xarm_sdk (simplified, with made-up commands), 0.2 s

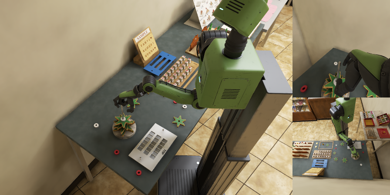R 475 -114 172, 20 39 -90, 90 -44 1, 30, tips 16 16 107, 16 78 108, 6 43 74, -10 41 66. Base. Camera 336 644 1159, 1 -65 -76, -100 -2 1
arm.set_servo_cartesian([475.3, -113.7, 171.7, 179.2, -26.0, 63.9])
arm.set_gripper_position(265)
arm.move_thumb(15.9, 15.6, 107.4)
arm.move_index(16.0, 77.7, 108.4)
arm.move_middle(6.4, 43.4, 74.0)
arm.move_ring(-9.8, 40.7, 65.7)
base.move(0.0, 0.0, 0.0)

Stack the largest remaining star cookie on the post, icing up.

arm.set_servo_cartesian([460.3, -153.1, 171.3, 178.7, -25.5, 59.1])
arm.set_gripper_position(278)
arm.move_thumb(15.7, 14.5, 107.5)
arm.move_index(15.8, 78.5, 108.5)
arm.move_middle(6.4, 43.5, 73.8)
arm.move_ring(-9.8, 40.7, 65.8)
base.move(0.1, 0.0, 0.0)
